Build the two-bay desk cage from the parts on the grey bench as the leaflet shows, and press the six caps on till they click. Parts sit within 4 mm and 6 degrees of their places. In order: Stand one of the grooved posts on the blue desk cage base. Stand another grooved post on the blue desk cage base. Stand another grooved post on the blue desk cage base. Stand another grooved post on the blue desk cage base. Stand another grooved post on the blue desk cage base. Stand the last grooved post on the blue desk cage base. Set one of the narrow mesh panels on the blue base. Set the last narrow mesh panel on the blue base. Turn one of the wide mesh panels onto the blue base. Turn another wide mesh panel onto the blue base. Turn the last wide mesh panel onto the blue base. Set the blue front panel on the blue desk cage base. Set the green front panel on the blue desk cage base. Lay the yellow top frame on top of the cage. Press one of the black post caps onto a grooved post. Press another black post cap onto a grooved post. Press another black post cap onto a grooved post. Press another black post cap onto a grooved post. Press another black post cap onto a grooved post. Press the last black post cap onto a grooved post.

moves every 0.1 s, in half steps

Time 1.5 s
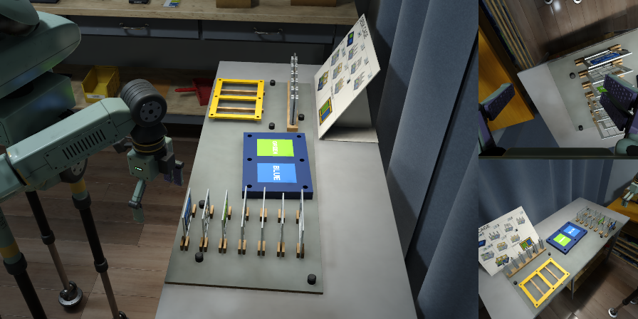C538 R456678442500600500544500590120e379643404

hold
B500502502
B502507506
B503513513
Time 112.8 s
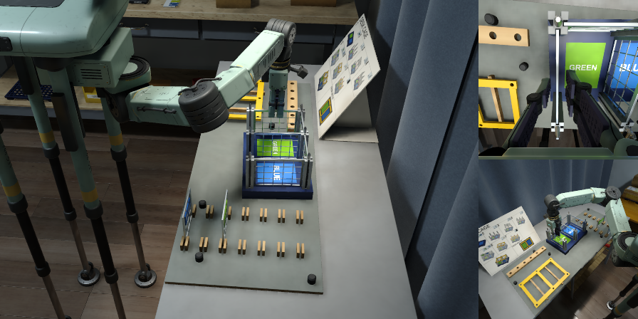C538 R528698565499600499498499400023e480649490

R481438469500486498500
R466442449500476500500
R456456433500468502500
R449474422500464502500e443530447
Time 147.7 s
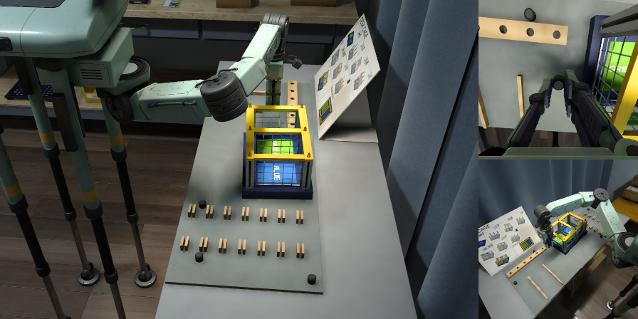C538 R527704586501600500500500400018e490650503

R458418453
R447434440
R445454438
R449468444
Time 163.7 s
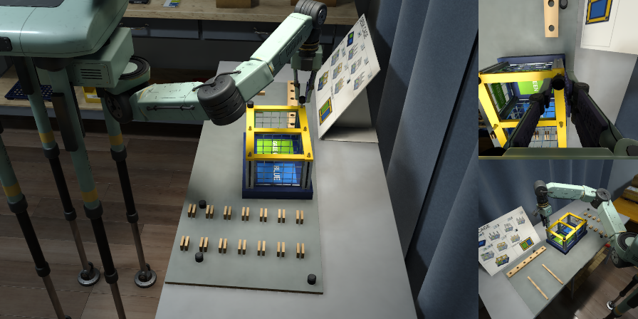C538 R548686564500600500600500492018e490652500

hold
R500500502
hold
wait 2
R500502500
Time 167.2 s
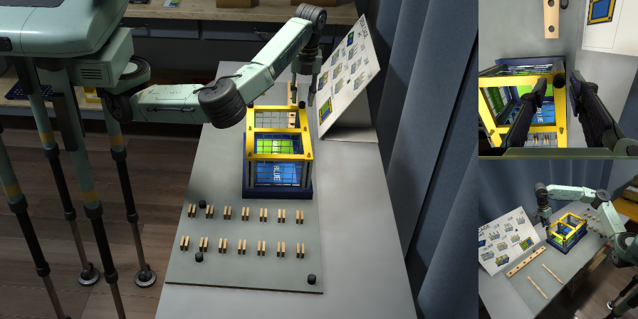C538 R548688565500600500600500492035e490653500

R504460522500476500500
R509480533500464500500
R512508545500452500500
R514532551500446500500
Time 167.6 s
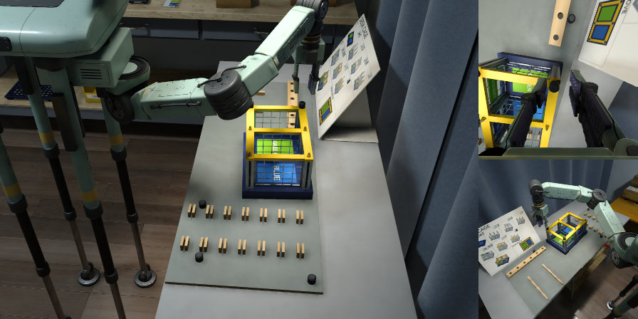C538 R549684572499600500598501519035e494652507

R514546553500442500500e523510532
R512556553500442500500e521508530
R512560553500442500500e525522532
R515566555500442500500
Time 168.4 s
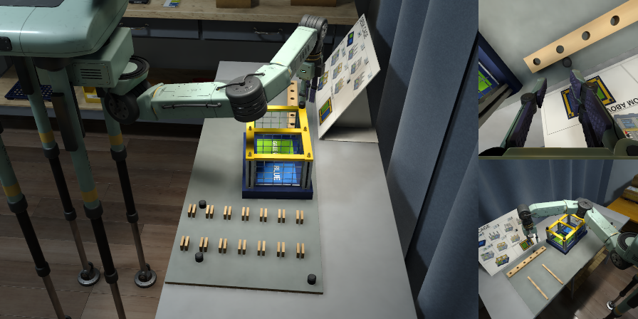C538 R555708594500600500553501585035e506665522

R508552529500470500500
R503538518500482498500
R500524506502492498500
hold
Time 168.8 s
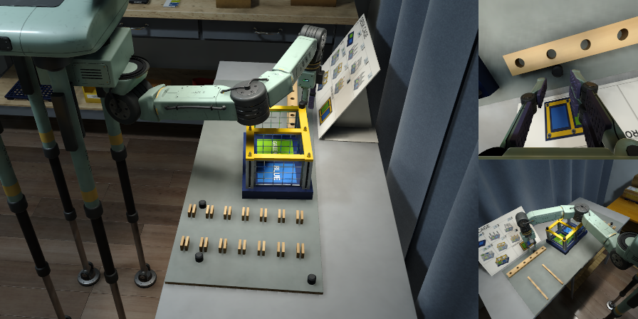C538 R557720600500600500534500594035e508669525

R500502500500500500500
hold
R500500500
hold
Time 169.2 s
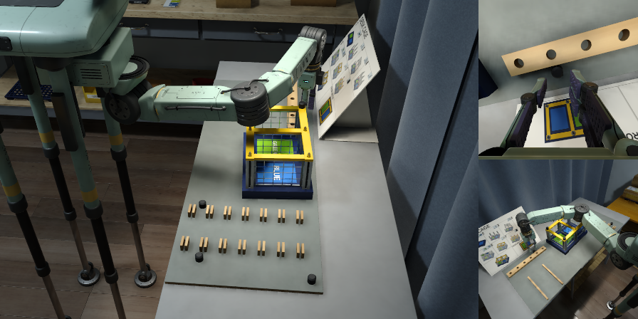C538 R557720600500600500534500594035e508669525

R498512498
R498524498
R498526498
R498520500502500500473
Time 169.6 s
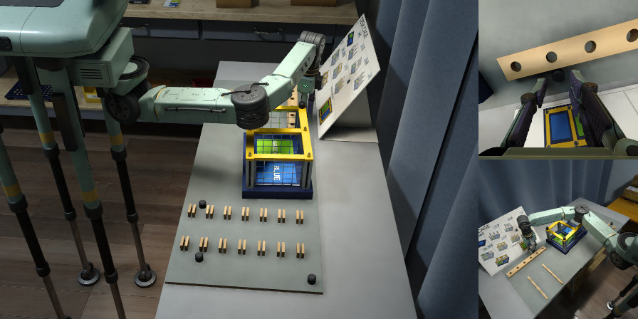C538 R556724599500600500534500594035e508671524

R500510500
R502504500
R500502500
hold
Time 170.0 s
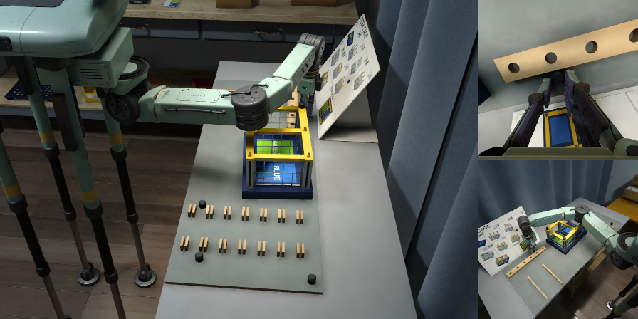C538 R556725599500600500534500594019e508672523

hold
hold
hold
R500490500
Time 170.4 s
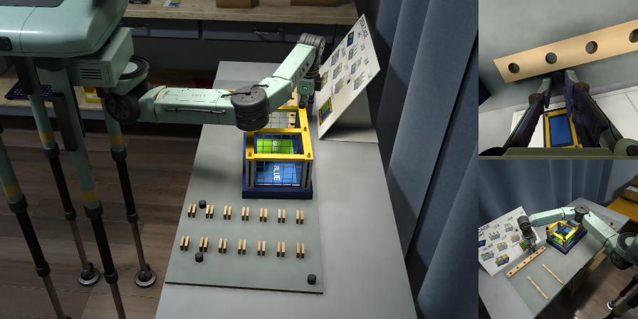C538 R556725599500600500534500594019e508672523

R500478500
R500470500
R500472500
R500484500
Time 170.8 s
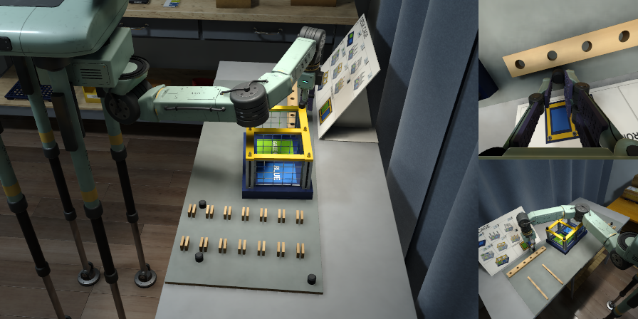C538 R556719599500600500534499594019e507669524

hold
hold
R502484500
R500462498500502500500
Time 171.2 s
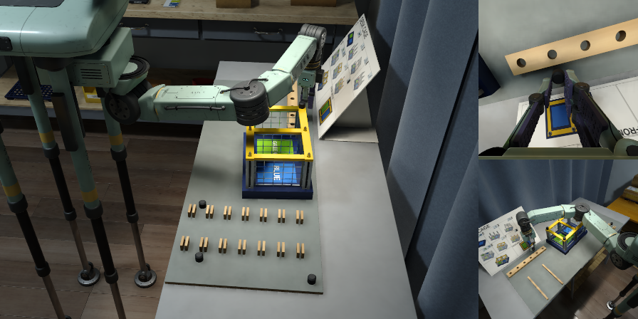C538 R556718599500600501534499594019e507668524

R499436492
R499418484498504500500
R498406470498506500500
R494406456500510502500
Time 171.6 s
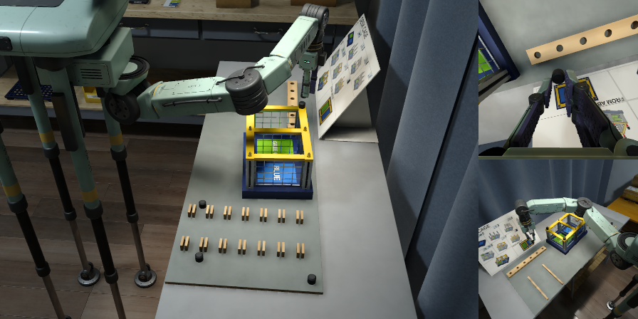C538 R556698594500600500538500593019e505660524

R493418436500514502500
R492434422500518500500
R491454410500520500500
R490468399498522502500
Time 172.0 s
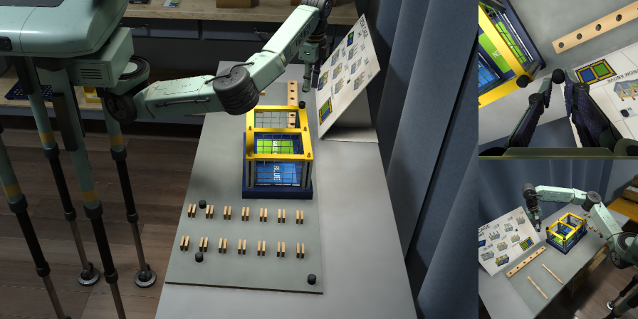C538 R554685576500600500551499586019e498653513

R487482395498524502500
R489494395498524500500
R489500395500524500500e451492436
R489502397500524502500e441480441
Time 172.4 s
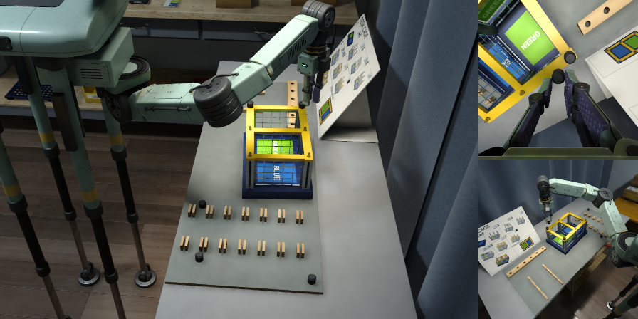C538 R551683553500600500566500575019e488651498

R488502403500522502500
R489502413498520500500
R492508430498516500500
R496510450498510502500
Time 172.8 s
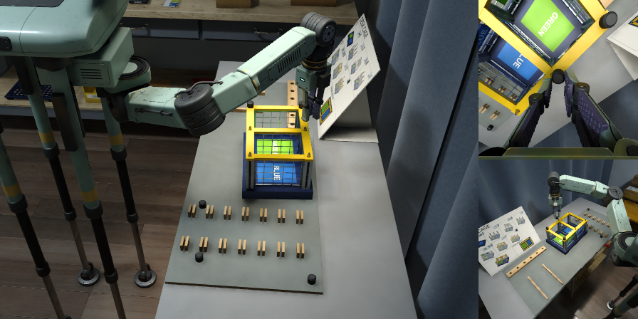C538 R549685535500600500575500566019e478650488

R498512472500506502500
R499512490
R500508498
hold
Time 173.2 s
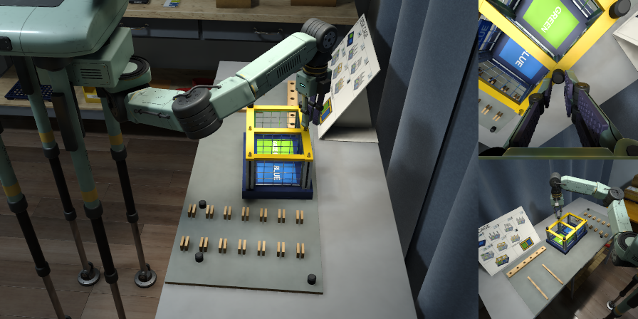C538 R549686533499600500577501564019e476652486

hold
hold
R500504500
R500506500
R500508500
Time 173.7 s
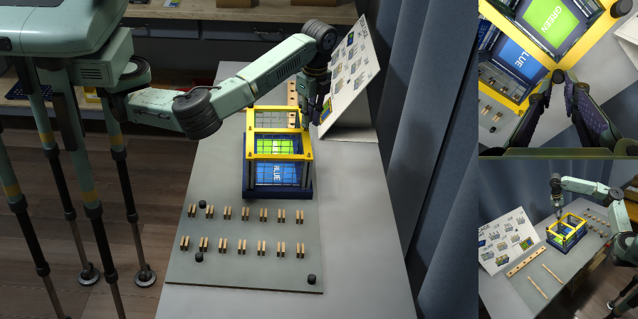C538 R549687533499600500577501564019e476652486

R500510500
R500512500
R502510500
R502510500
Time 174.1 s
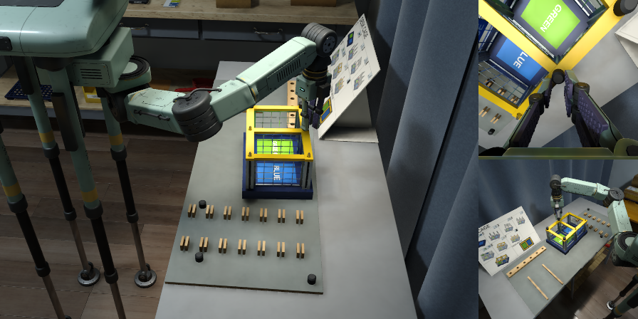C538 R549690533499600500577501564019e476653486

R500510500
R500510500
R500512500
R500518500
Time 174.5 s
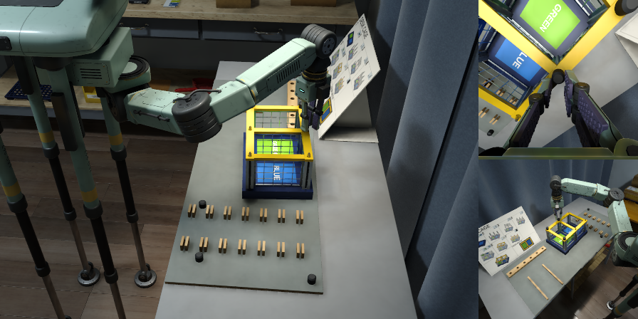C538 R549690533499600500577500564019e476654485

R500522500
R500524500
R500528498
R502502500
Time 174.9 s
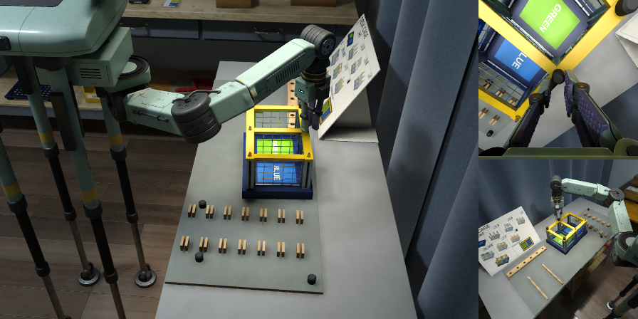C538 R549691533500600501577500564019e476654485

hold
hold
hold
hold
hold
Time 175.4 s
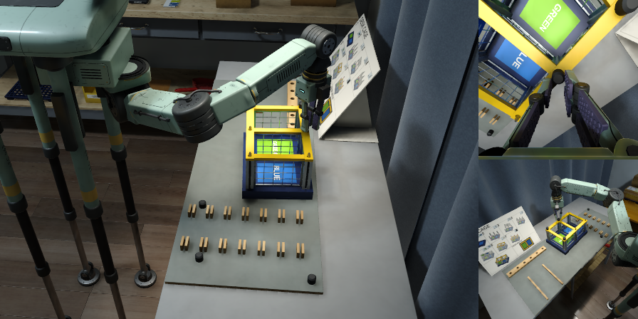C538 R549691533499600500577500564019e476654485

R500502498500500500516
hold
hold
hold
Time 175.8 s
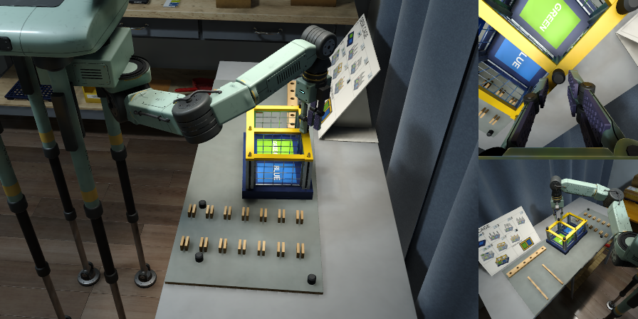C538 R549691533499600500577500564034e476654485

hold
hold
R500494500
R500480498
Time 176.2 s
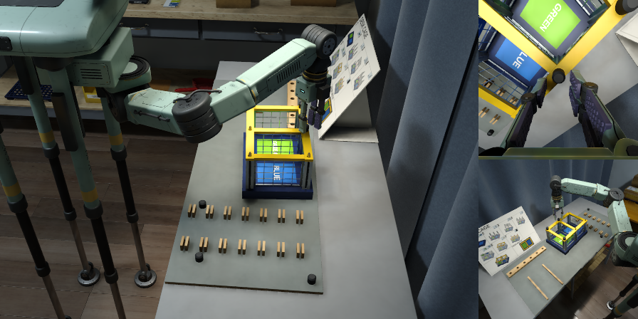C538 R549690532499600500577500564035e476654485

R499468486
R497462466
R495468440
R495484418
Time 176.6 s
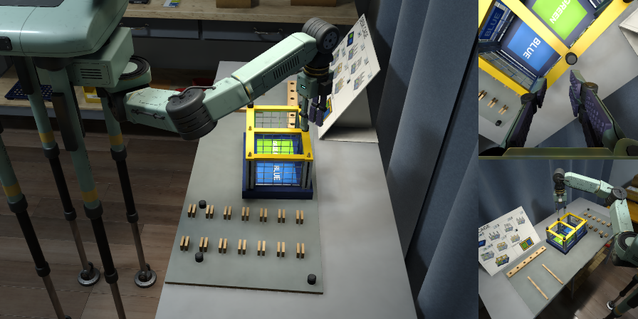C538 R548683523499600500577500564035e473651484

R494500406
R494512398
R494518402e462502475
R494524404e458492479
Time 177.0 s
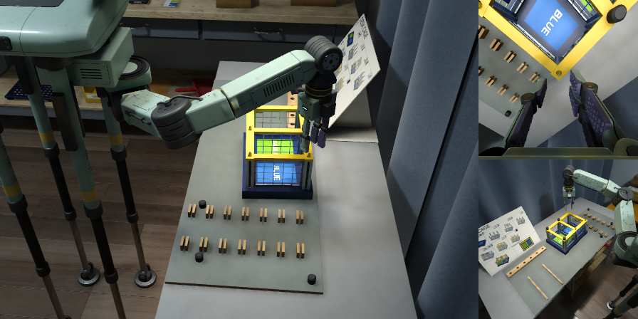C538 R547685501499600501577500564035e465653478

R494526402e464500481
R494528400498500498500
R494530402
R494530404
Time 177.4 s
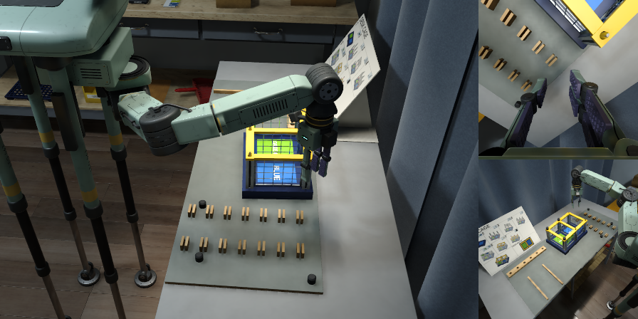C538 R545692479500600500577500564035e459655474

R496530404
R494532404
R494534404
R494534404
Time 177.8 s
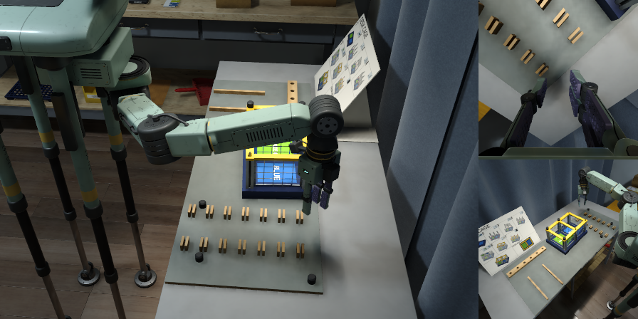C538 R544699458500600500577500564035e457659472

R494538406
R496544408
R497548418
R496552428
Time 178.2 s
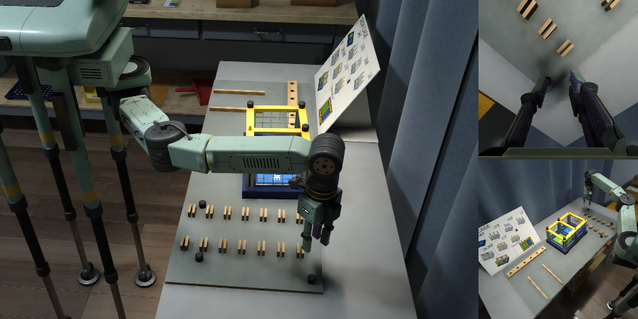C538 R543709438500600501577500564035e460664472

R497550442498500498500
R499550460
R502540480
R501530492
